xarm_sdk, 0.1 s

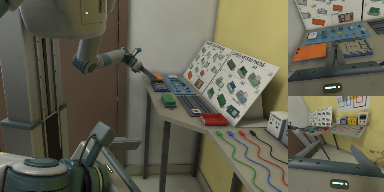R 407 -354 165, 41 85 -34, 77 -52 -36, 128. L 185 773 41, 76 29 -58, 35 -94 -1, 9. Base. Camera 478 -790 470, -21 92 -33, 97 24 4
right.set_servo_cartesian([407.5, -354.4, 164.9, -133.2, -60.1, 13.3])
right.set_gripper_position(850)
left.set_servo_cartesian([184.6, 773.3, 41.3, -179.4, -54.7, 20.2])
left.set_gripper_position(59)
base.move(0.0, 0.0, 0.0)

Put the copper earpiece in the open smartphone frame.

right.set_servo_cartesian([407.4, -354.5, 164.9, -133.2, -60.1, 13.4])
left.set_servo_cartesian([184.6, 774.1, 37.5, -179.4, -54.7, 20.1])
left.set_gripper_position(44)
base.move(0.0, -0.1, 0.0)
